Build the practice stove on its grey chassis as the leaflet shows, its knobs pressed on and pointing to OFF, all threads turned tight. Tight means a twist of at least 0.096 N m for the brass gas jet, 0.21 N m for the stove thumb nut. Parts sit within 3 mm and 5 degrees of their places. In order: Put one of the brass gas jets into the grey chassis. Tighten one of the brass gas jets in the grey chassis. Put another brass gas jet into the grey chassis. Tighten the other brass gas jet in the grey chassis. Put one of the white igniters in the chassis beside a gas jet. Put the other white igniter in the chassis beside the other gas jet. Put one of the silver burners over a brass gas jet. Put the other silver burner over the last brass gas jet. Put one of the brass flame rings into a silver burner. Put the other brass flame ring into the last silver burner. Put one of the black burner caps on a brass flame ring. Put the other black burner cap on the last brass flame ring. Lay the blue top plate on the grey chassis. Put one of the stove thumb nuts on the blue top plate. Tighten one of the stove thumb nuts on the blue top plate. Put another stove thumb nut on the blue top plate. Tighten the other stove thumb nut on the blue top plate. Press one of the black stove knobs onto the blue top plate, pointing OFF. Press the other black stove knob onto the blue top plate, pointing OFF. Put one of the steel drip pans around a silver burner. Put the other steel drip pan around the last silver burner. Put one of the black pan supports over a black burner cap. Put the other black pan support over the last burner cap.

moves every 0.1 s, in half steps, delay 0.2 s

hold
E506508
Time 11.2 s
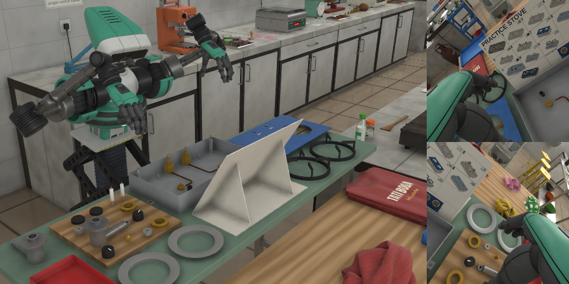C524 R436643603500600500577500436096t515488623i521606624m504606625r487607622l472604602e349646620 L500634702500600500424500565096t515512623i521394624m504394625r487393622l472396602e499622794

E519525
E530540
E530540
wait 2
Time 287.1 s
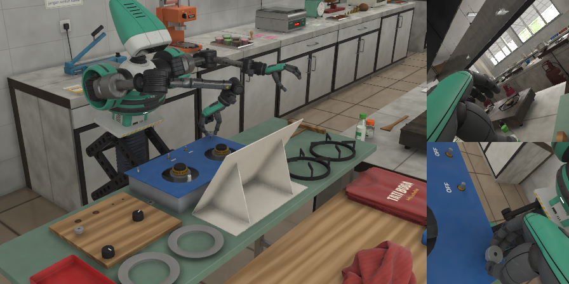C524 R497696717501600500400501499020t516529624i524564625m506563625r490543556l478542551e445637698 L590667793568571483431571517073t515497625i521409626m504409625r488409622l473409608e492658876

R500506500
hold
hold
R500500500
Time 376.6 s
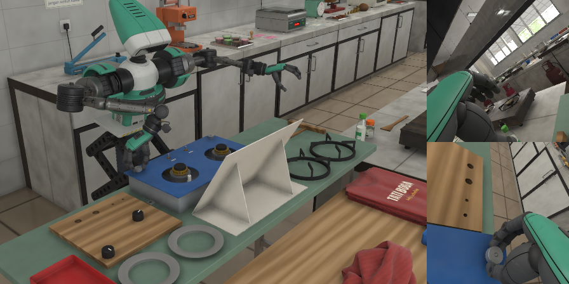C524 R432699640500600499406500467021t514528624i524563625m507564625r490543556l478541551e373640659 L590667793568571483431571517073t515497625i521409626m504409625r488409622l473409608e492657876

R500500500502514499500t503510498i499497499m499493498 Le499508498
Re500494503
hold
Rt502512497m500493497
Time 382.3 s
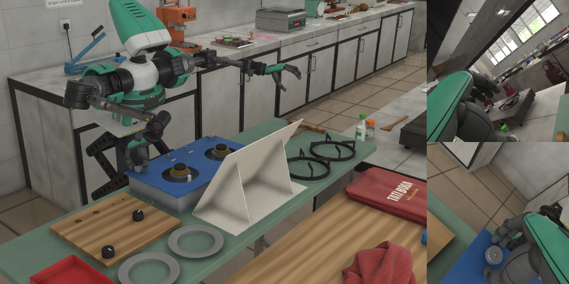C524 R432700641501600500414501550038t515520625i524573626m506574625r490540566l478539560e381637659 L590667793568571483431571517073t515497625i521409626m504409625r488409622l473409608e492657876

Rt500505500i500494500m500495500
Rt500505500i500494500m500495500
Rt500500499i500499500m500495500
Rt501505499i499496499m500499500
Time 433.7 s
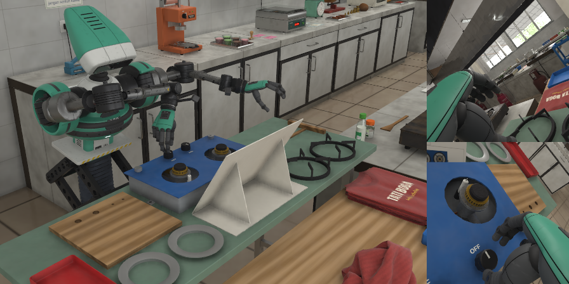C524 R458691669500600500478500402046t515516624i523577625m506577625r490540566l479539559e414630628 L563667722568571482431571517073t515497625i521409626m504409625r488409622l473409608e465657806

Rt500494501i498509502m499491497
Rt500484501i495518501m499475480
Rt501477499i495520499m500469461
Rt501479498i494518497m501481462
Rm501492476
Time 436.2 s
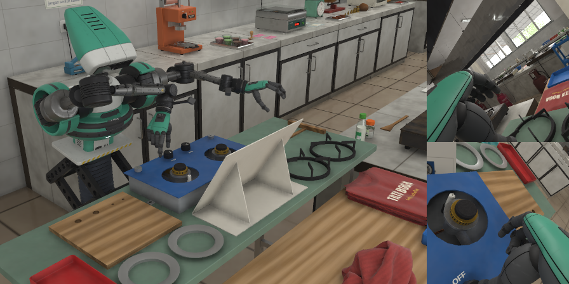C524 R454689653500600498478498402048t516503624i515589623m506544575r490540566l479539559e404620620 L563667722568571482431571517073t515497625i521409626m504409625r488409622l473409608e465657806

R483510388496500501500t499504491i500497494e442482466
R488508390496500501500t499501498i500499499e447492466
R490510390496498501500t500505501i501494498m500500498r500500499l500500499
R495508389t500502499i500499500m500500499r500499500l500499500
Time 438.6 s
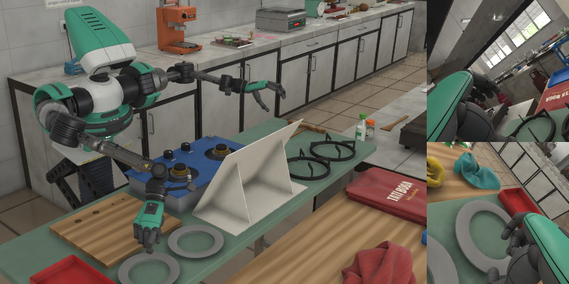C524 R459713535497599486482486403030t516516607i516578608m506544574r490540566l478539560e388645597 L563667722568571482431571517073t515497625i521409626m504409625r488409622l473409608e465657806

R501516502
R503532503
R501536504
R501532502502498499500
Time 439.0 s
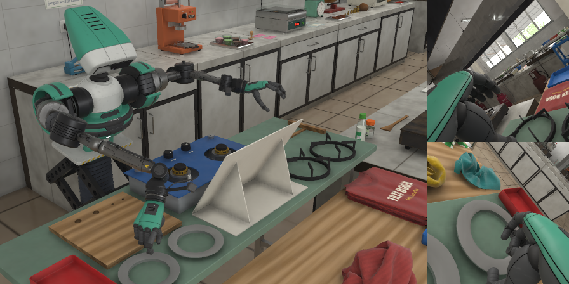C524 R459714535497599486482486403030t516516607i516578607m506544574r490540566l478539560e388646597 L563667722568571482431571517073t515497625i521409626m504409625r488409622l473409608e465657806

R500528500
R498526501
hold
R498508501
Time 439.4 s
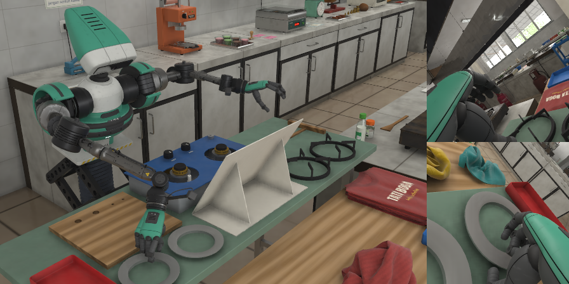C524 R459721536498599487482487402030t516516607i516578608m506544574r490540566l478539560e389650597 L563667722568571482431571517073t515497625i521409626m504409625r488409622l473409608e465657806

hold
hold
Rt501505500i500495500
hold
R499508498i501495500
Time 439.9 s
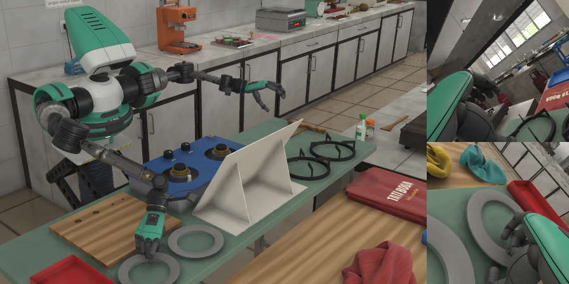C524 R460722536498599487482487402029t516517607i516578608m506544574r490540566l478539560e389651597 L563667722568571482431571517073t515497625i521409626m504409625r488409622l473409608e465657806

Rt501503500i501495500
Ri501495500
Rt501502500i500495500
Rt501502500i500495500
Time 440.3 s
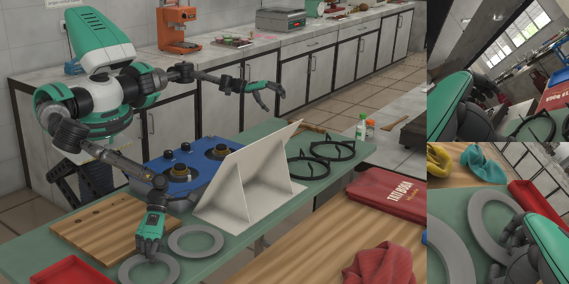C524 R460723536498599487483487402021t516521606i517571608m506544574r490540566l478539560e390651597 L563667722568571482431571517073t515497625i521409626m504409625r488409622l473409608e465657806

Rt501504500i500495500
Rt501504501i501495500
Rt501504501i501495500
Rt501504501i501495500
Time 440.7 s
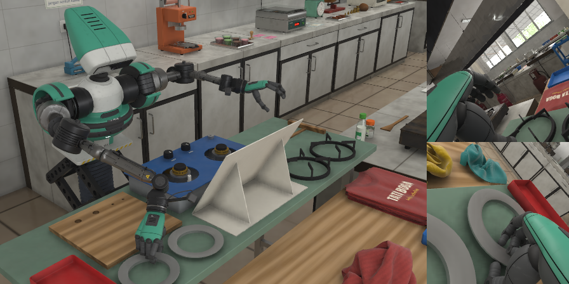C524 R460723536498599487483487402016t517523605i517566608m506544574r490540566l478539560e389651597 L563667722568571482431571517073t515497625i521409626m504409625r488409622l473409608e465657806

Rt500503499i500496498r500500499l500500499
Rt501511496i502489493m500500497r500500497l501500498
Rt502518492i504482488l501500497
Rt502519492i504481489m500500497r500500497
Rt502516494i502488495m500500497r500500497l501500497
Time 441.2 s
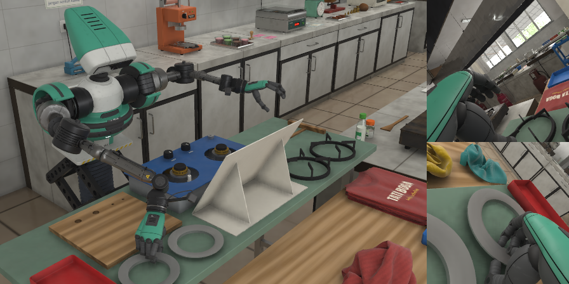C524 R460723536498599487483487402010t517527606i518562607m506544573r490540565l479539559e390651597 L563667722568571482431571517073t515497625i521409626m504409625r488409622l473409608e465657806

R500502500i502488495m500500497r500500497
Rt503516492i503486493m500500497r500500497l500501498
Rt502516491i503483490m500500497r500500497l500500498
R499502498t502514492i503484491m500500497l500500498
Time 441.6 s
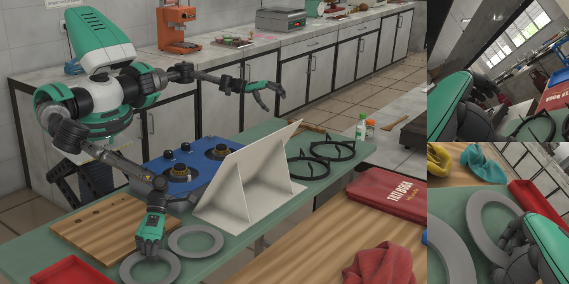C524 R460723536498599487483487402000t518536604i520553604m506544569r490540562l479539556e390651597 L563667722568571482431571517073t515497625i521409626m504409625r488409622l473409608e465657806

Rt501510495i502488494m500500497r500501497l500501498
R498502501t501507497i501492496m500500497l500501498
R498502501500500500500t502509495i502490494m500501498
Rt502511494i502488492r500501499l500501499
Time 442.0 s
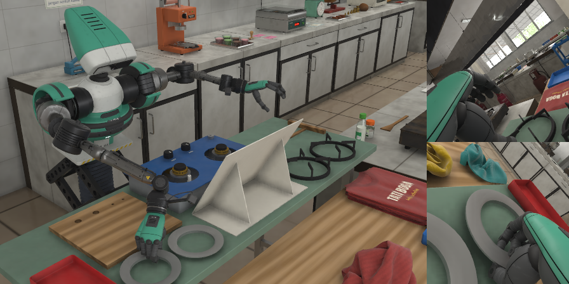C524 R460723536498599487483486402000t518538604i520552605m506544565r490540558l479540553e390651597 L563667722568571482431571517073t515497625i521409626m504409625r488409622l473409608e465657806

R500504500t502514493i502487491m500501499
Rt502515492i503485490r499502499
Rt503517490i504484488l500501500
hold
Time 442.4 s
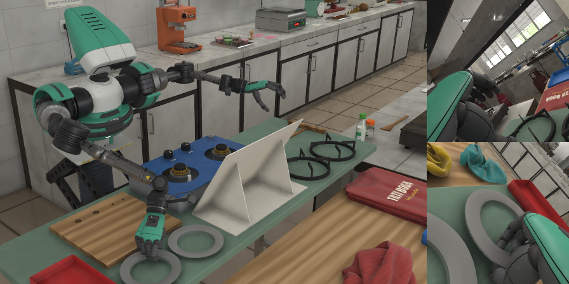C524 R460724536498599486483486403000t518537604i520551605m506545563r490541556l478541551e390651597 L563667722568571482431571517073t515497625i521409626m504409625r488409622l473409608e465657806

Rt503517491r500501500
R500498500496500501500
R500492500490500501500
R500486500486500502500
R500482500484500503500
R500482503487500503500t502513493i503486490e500498500
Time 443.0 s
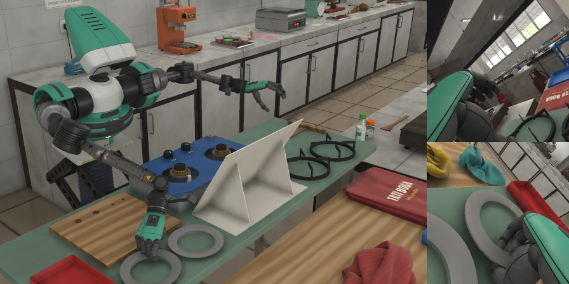C524 R460723536497599484483484403000t518538604i520551605m506545562r490543556l478542551e390651597 L563667722568571482431571517073t515497625i521409626m504409625r488409622l473409608e465657806

R498478501488500502500t502508497i502490493m500501499r500501498l500500499e496502495
R500476500490500501500t502507497r500501499
R500472500493500501500t502510496i502488492
R500466500496500501500t502512494i503487489m500499501
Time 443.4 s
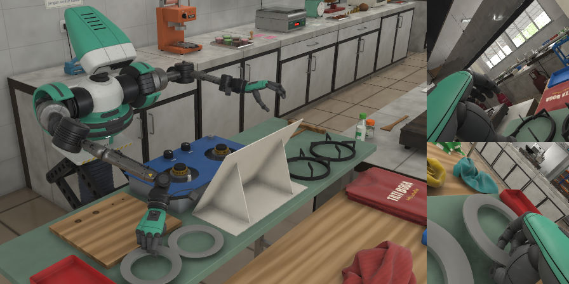C524 R460720535496597475483474405000t517538604i520551606m506545562r490543556l478542551e389650597 L563667722568571482431571517073t515497625i521409626m504409625r488409622l473409608e465657806

R500464500t502514493i503485488r500500501
R498472501498500501500t503516492i504483486l501500501
Rt503517491i504483485
hold
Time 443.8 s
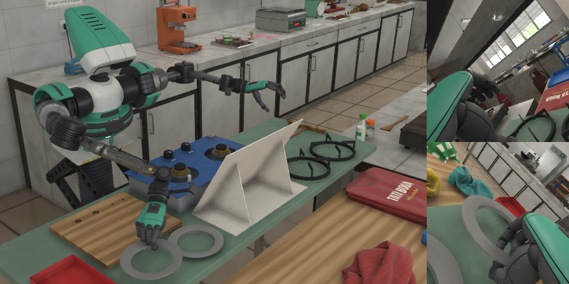C524 R460713535495595470483470406000t517537604i519551606m506545562r490544555l478542550e388647597 L563667722568571482431571517073t515497625i521409626m504409625r488409622l473409608e465657806

hold
R501492528500494500500
R501484560499488498500
R500476587497482500500e465460490
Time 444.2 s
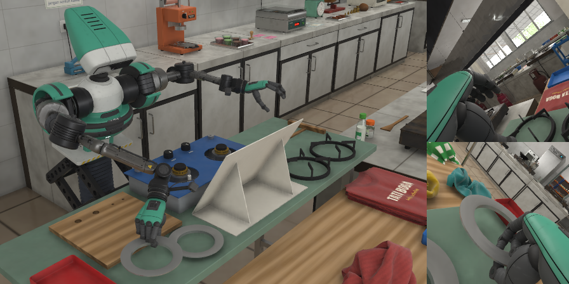C524 R459711535495595470483470406000t516538604i520551606m506545562r490544556l478542551e388647596 L563667722568571482431571517073t515497625i521409626m504409625r488409622l473409608e465657806

R501474599498478501500t504516492
R500474608498476501500
R501474609500476500500
R500474608500476500500e482470500
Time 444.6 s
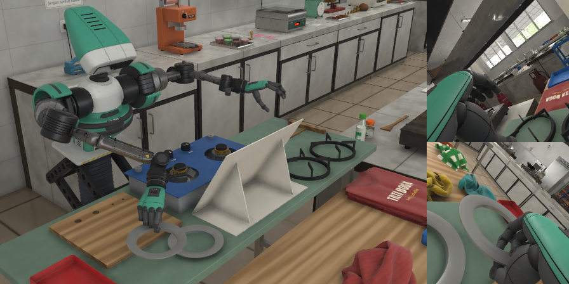C524 R460708548498595468493468405000t516538604i520551606m506545562r490544556l478542551e381640594 L563667722568571482431571517073t515497625i521409626m504409625r488409622l473409608e465657806

R500474608500476500500e491468505
R500474608500476500500
R501472609500476500500
R500474608500476503500
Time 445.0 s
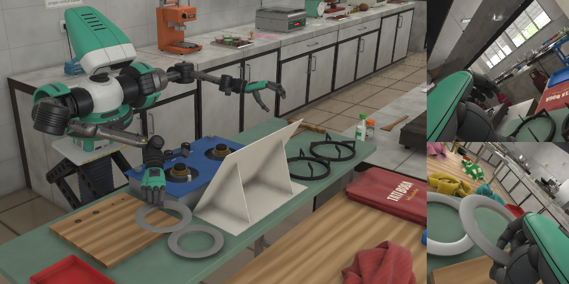C524 R460702574504595468511467406000t516538604i520551606m506545562r490544556l478542551e377634594 L563667722568571482431571517073t515497625i521409626m504409625r488409622l473409608e465657806

R500474608500476503500t505516493i505483484e513480512
R501474609500476500500e520476517
R501474609500476500500e524478519
R501472609500476500500e524476519
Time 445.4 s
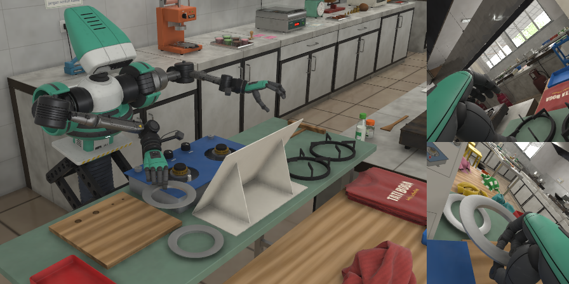C524 R460697596509594468528467410000t516538604i520551606m506545562r490544556l478542551e378630596 L563667722568571482431571517073t515497625i521409626m504409625r488409622l473409608e465657806

R500474608500476500500e531480524
R500478608500476500500e535484525
R501482607500476500500e539488527
R502496604500478500500e546490532
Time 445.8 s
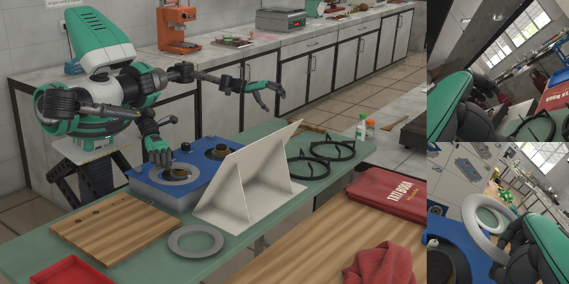C524 R460692616515594470541467415000t517537604i519551606m506545562r490544556l478542551e384625600 L563667722568571482431571517073t515497625i521409626m504409625r488409622l473409608e465657806

R500508595500480500500e548496535
R499524567500484500500
R500534534500488500500
R499526511
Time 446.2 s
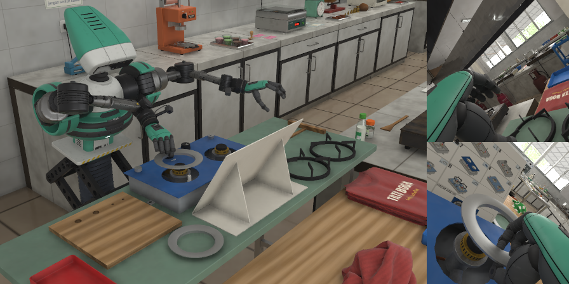C524 R461690641520594472556466424000t517537604i519551606m506545562r490544556l478542551e393623607 L563667722568571482431571517073t515497625i521409626m504409625r488409622l473409608e465657806

R498510501502498499500
hold
R500498500
R500500500
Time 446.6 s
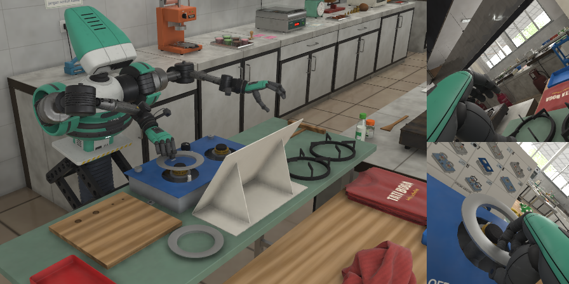C524 R461695645521594474560466427000t517537604i519551606m506545562r490544556l478542551e397626608 L563667722568571482431571517073t515497625i521409626m504409625r488409622l473409608e465657806

R499510498t505515493i505482483
R497522497501498502500
R496526498507498505500
R497524500509500508500
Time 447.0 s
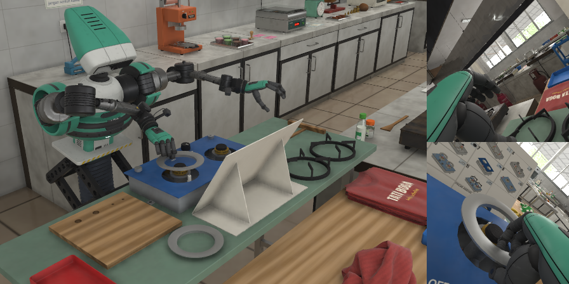C524 R461696645521594474560466427000t517537604i520551606m506545562r490544556l478542551e397626608 L563667722568571482431571517073t515497625i521409626m504409625r488409622l473409608e465657806

R499520498512500511500
R500518500515500511500e491508489
R500512500
hold
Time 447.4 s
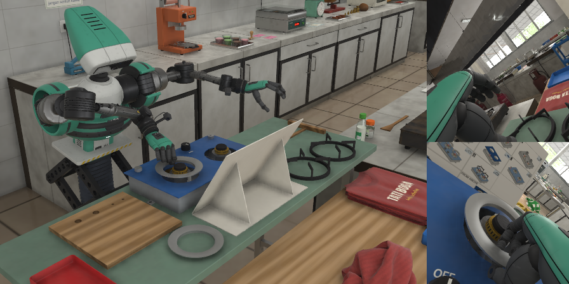C524 R460701645517596479561472426000t518537604i520551605m506545562r490544556l478542551e396629606 L563667722568571482431571517073t515497625i521409626m504409625r488409622l473409608e465657806

R500498500500500500500
hold
Rt503515494
R500502503500500500500
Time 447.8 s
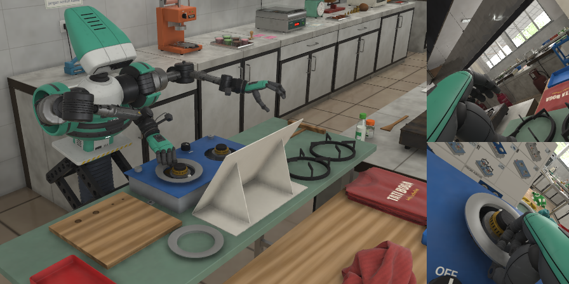C524 R460703645513598484562479425000t518537604i520551605m506545562r490544556l478542551e395630605 L563667722568571482431571517073t515497625i521409626m504409625r488409622l473409608e465657806

R501504504
R503506503
R503504503
hold
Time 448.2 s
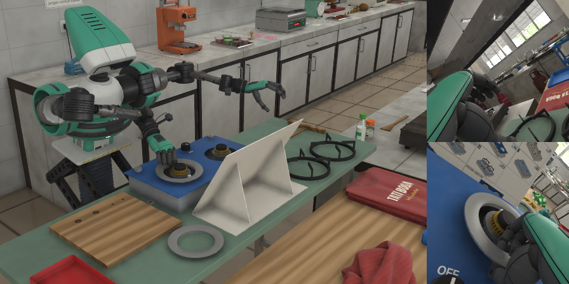C524 R460704646513598484563480425000t518537605i520551605m506545562r490544556l478542551e396630606 L563667722568571482431571517073t515497625i521409626m504409625r488409622l473409608e465657806

hold
hold
R498500504501500502500t501508497i502490492
R497500505t499500500i500499500
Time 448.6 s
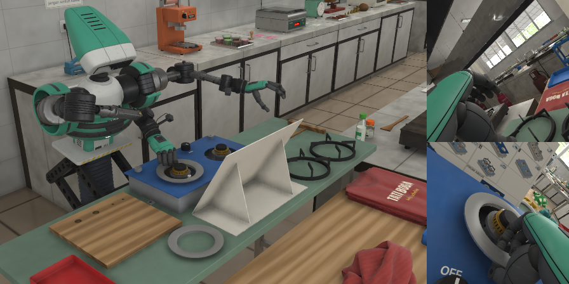C524 R461704646513598484562479425000t518537605i520551605m506545562r490544556l478542551e396631606 L563667722568571482431571517073t515497625i521409626m504409625r488409622l473409608e465657806

R497498505t500499500i500501500
R494498505t501499500i500501499
R494498505t501498500i500501499
R497498505t501497501i500501499
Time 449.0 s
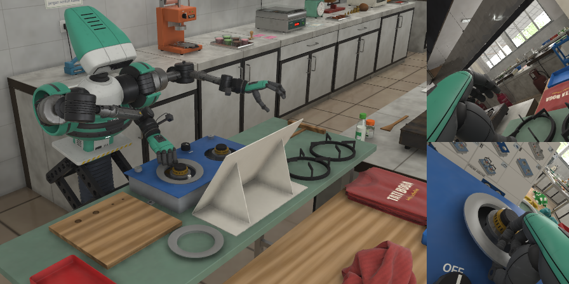C524 R460705647513598485563480425000t517536605i519553607m506545562r490544556l478542551e397631606 L563667722568571482431571517073t515497625i521409626m504409625r488409622l473409608e465657806

R497498505t500491501i498512500m500499504r500498503l500498502
R495498507t499488502i497518500m500499506r500499503l500499502
R494498505t499489502m500500507r500498506l501498505
R494500505t499491501i499506501m500500506r500500504l500500504
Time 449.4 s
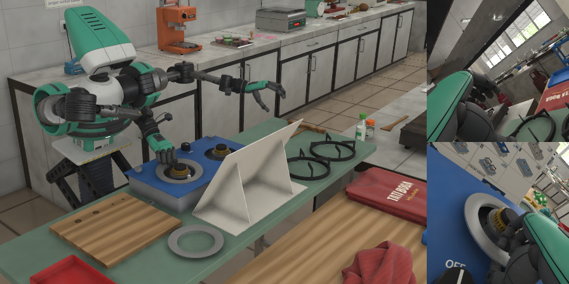C524 R459704648513598485563480425008t518529606i518561606m506544565r490542558l478541552e397631606 L563667722568571482431571517073t515497625i521409626m504409625r488409622l473409608e465657806

R494500505t499493500i500500501m500500505r500500503l500499502
R495500504t499495499m500500504r500500502l500500502
R498492504496500498500
R501484502493500495500t501499500r500500502
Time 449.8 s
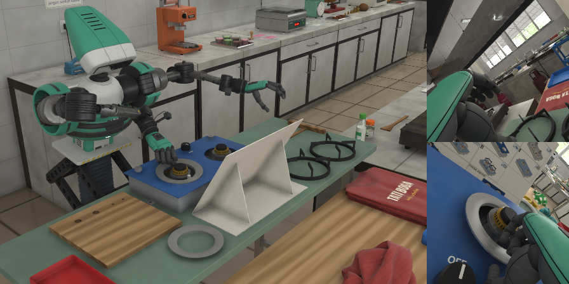C524 R458704649513598485563480425023t516519606i517571607m506544573r490542563l478540556e397631607 L563667722568571482431571517073t515497625i521409626m504409625r488409622l473409608e465657806

R504486499t501503500r500499502l500500502
R505496496497500497500t501505500
R505502493t500505500
R505504493r500499501l501499501
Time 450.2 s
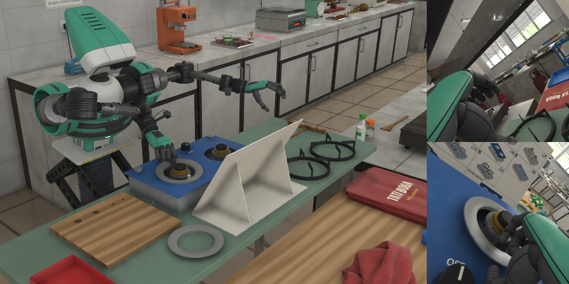C524 R459702649515597482562477425023t517519606i517570607m506544574r490541565l478540559e398629607 L563667722568571482431571517073t515497625i521409626m504409625r488409622l473409608e465657806

R505504493
R503504495
R503504495
R502504496e501494504
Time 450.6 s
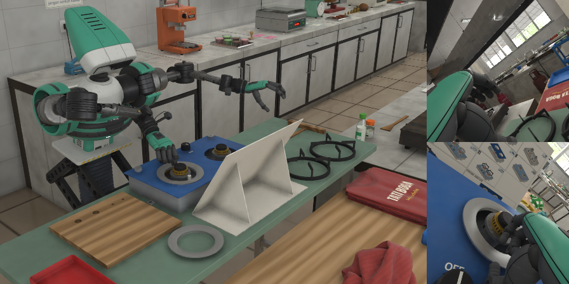C524 R460702648515597482562476425019t517523606i517570607m506544574r490540566l479539560e398630607 L563667722568571482431571517073t515497625i521409626m504409625r488409622l473409608e465657806

R498498501e501492504
R495488507
R495470507
R497452503
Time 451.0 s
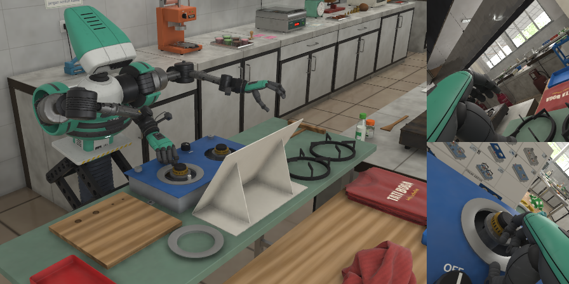C524 R460702648515597481562476425018t517524606i517570607m506544574r490540566l479539560e398629608 L563667722568571482431571517073t515497625i521409626m504409625r488409622l473409608e465657806

R498448501
R498452501
R500470500
hold
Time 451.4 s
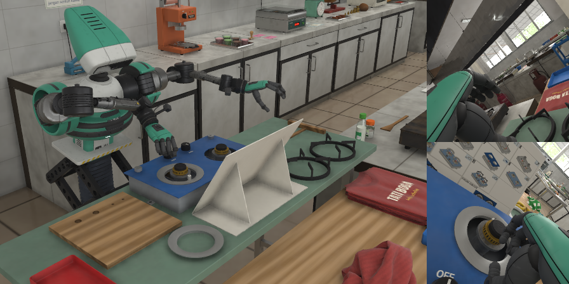C524 R460694648515597482562476425018t517524606i517570607m506544574r490540566l479539560e395626607 L563667722568571482431571517073t515497625i521409626m504409625r488409622l473409608e465657806

hold
hold
R502504472500492500500t499496500i499504500e472496482
R506508442501482502500t499492501i499508500
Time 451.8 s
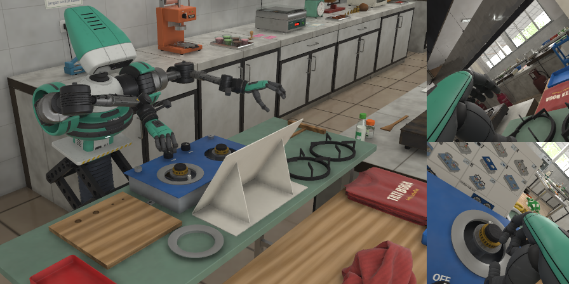C524 R460691648515597482562476425018t517524606i517570607m506544574r490540566l479539560e394625607 L563667722568571482431571517073t515497625i521409626m504409625r488409622l473409608e465657806

R508512414503476503500
R511514399503472503500
R511516393501468502500t500499500e395526450
R511516393501468502500e399524462
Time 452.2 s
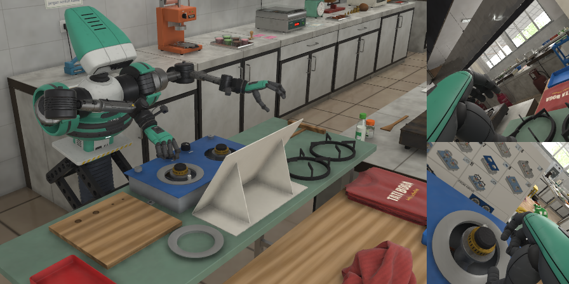C524 R461692638516597484570478432028t516517607i516577608m506544574r490540566l479539560e384626600 L563667722568571482431571517073t515497625i521409626m504409625r488409622l473409608e465657806

R511516393501468502500e407526471
R511516393501468502500e422530480
R511518393501468502500e440524488
R513518392501468502500e458518494
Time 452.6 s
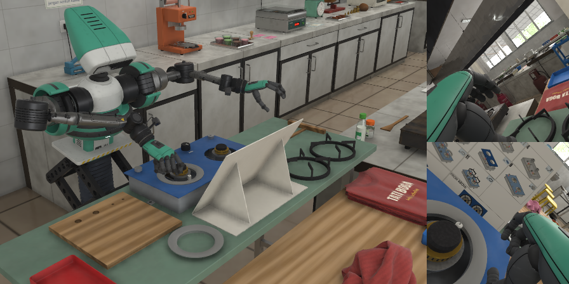C524 R464696613517598490586480452030t516516607i516578607m506544574r490540566l479539560e363631591 L563667722568571482431571517073t515497625i521409626m504409625r488409622l473409608e465657806

R514516393503468503500e476512497
R513516395503468503500e493506501
R513512395501468502500e505514496
R514514396498470501500e512542492
